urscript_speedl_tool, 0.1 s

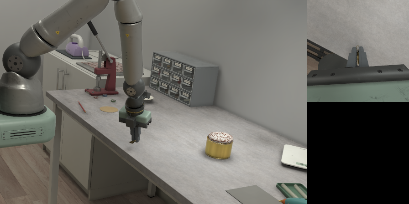R -1 566 1451, 12 95 28, 93 0 -38, 5. Base. Camera 610, 3 28 96, 99 -12 0

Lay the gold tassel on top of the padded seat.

speedl(in_tool([0.083, 0.095, -0.089, 0.00, 0.00, 0.00]), a=5)
rq_move(255)
set_base([0.000, 0.000, 0.00])
